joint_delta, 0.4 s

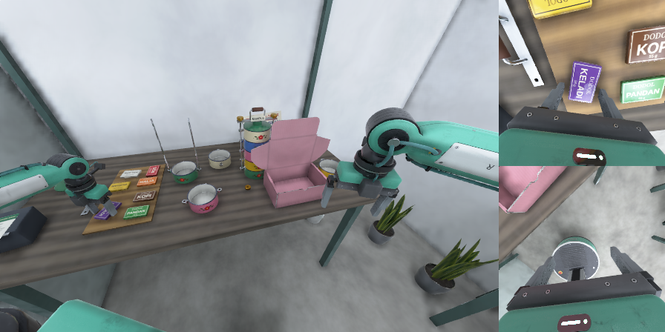R joints 103 44 -86 119 -76 97 -104, 474 -163 197, 0 0 -100, 0 -100 0, 110. L joints 83 98 -92 101 89 -82 10, 402 647 27, -1 0 -100, 10 -99 0, 68. Torso joints 490. Base. Camera 138 22 536, 78 19 -60, 23 -97 0

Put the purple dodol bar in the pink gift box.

L497499496498500505500478 B500500500
